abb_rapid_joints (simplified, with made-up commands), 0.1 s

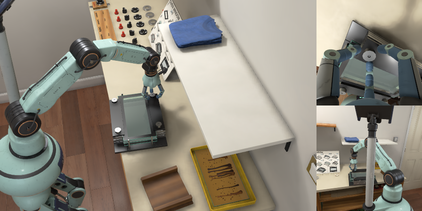R joints -20 45 73 -3 55 115, 565 209 92, 0 0 -100, -6 -100 0, 40, tips 0 -28 146, 24 14 146, -23 14 147. Torso joints 284. Base. Camera 318 -1151 1491, 14 67 -73, 97 -23 -3
MoveAbsJ [-19.9,45.1,73.0,-3.1,54.7,114.9], v10, fine, tool0;
g_MoveTo 39.5;
Set_thumb [0.0,-27.8,146.4];
Set_index [24.4,14.0,146.2];
Set_middle [-23.3,14.4,146.6];
Set_torso [284.0];
Set_base [0.0,0.0,0.0];

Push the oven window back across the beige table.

MoveAbsJ [-20.2,42.1,75.5,-4.4,55.8,115.9], v150, fine, tool0;
g_MoveTo 79.5;
Set_thumb [0.0,-51.8,146.4];
Set_index [45.4,26.0,146.2];
Set_middle [-45.4,26.4,146.6];
Set_base [0.0,0.1,0.0];
